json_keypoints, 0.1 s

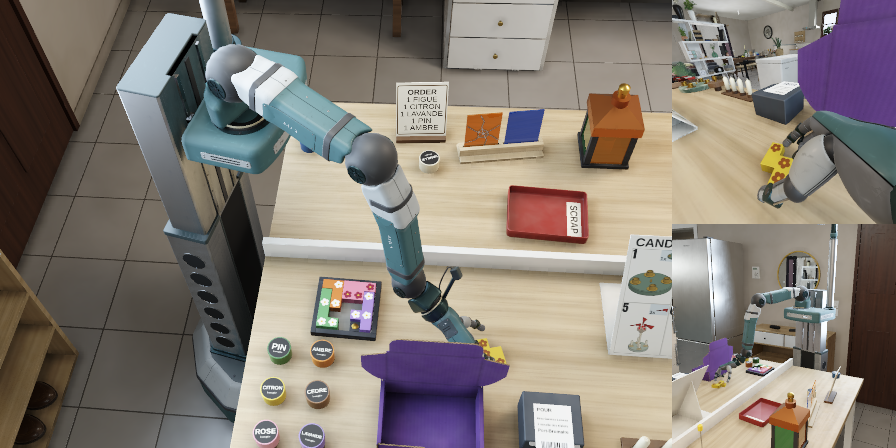R 657 -180 843, 62 32 -72, 45 -89 0, 45, tips 15 6 125, 15 87 125, 6 43 74. Base. Camera 648 -982 2373, -22 54 -81, 95 30 -6
{"arm": {"points": [582.3, -218.1, 928.9, 642.0, -151.2, 842.9, 671.4, -208.7, 842.8], "thumb": [15.1, 5.7, 124.5], "index": [14.9, 87.2, 125.4], "middle": [6.2, 43.4, 74.2]}, "base": [0.0, 0.0, 0.000]}

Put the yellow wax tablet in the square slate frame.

{"arm": {"points": [582.5, -219.3, 922.7, 643.1, -153.9, 836.8, 670.7, -207.9, 836.7], "thumb": [15.1, 9.7, 124.5], "index": [14.9, 82.2, 125.4], "middle": [6.2, 43.4, 74.3]}}
